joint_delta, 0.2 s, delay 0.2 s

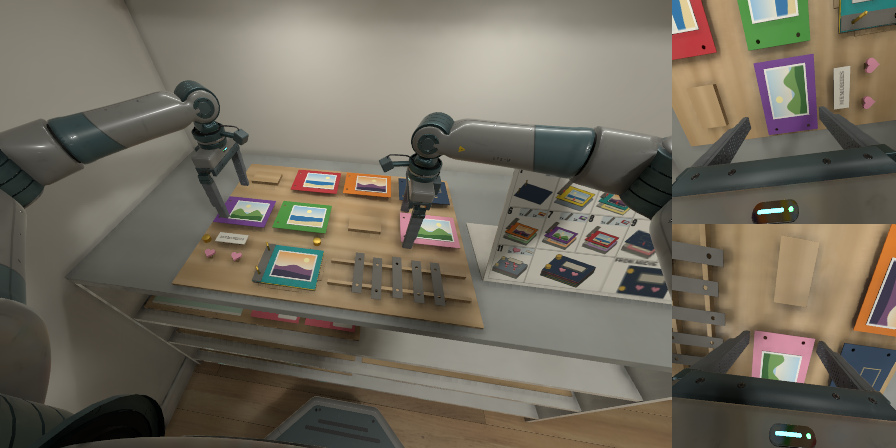R joints 92 28 -97 97 -89 84 -21, 617 -109 32, 0 -1 -100, 100 0 0, 125. L joints 87 55 -85 95 89 -92 -50, 625 380 63, 0 0 -100, -100 0 0, 128. Torso joints 605. Base. Head 9 47. Camera 135 13 529, 67 10 -73, 15 -99 0

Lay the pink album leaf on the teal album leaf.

R499501501499501499498478 B500500500
